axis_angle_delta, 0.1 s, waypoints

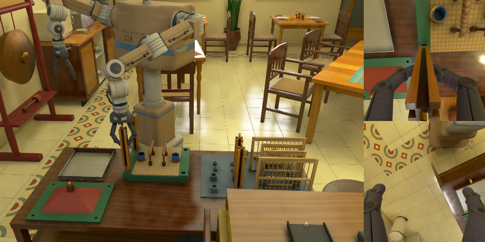R 345 -304 328, -1 0 -100, 0 100 0, 126, tips 0 -74 146, 0 74 147. L 521 253 189, 0 0 -100, -50 87 0, 18, tips 0 17 145, 0 -18 146. Base. Camera 1290 1042 854, -74 -49 -47, -55 84 -1

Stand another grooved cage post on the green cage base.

right position: 0.0 0.0 0.0; rotation: 0.73 -0.68 -0.05 0.5; index: 0.0 0.0 0.0
left position: -0.4 0.2 -0.8; rotation: -0.28 -0.49 -0.82 0.5; gripper: 0.4; thumb: 0.0 -0.9 -0.3; index: 0.0 1.4 -0.5
base: 0.0 0.0 0.0
